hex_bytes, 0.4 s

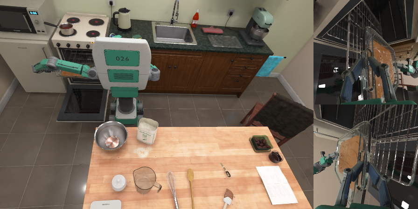R -572 1403 1597, -81 52 27, 53 85 -3, 13. L -960 1400 1565, 61 46 64, 47 -87 17, 15. Base. Camera 2059, 9 77 63, 99 -11 0

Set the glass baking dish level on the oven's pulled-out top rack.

9E287B7F9800800800FFF8D888C9C8800800800FFF800800800
